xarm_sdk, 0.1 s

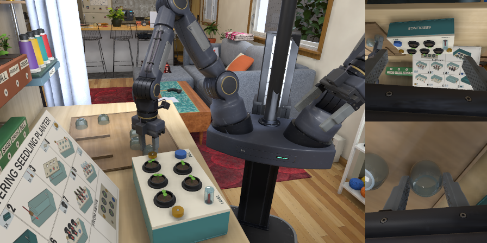R 328 -388 894, -1 0 -100, 27 96 0, 48. L 386 87 1123, 28 -62 -73, 91 40 0, 110. Base. Camera 1045 -21 1364, -86 -29 -41, -33 94 2
right.set_servo_cartesian([327.8, -387.9, 893.8, -179.9, -0.4, 164.5])
right.set_gripper_position(370)
left.set_servo_cartesian([386.4, 86.8, 1122.9, 179.9, 42.7, 113.7])
left.set_gripper_position(850)
base.move(0.0, 0.0, 0.0)

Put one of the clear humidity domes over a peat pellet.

right.set_servo_cartesian([327.7, -387.8, 893.0, -179.8, 0.0, 164.4])
right.set_gripper_position(357)
base.move(0.0, 0.1, 0.0)
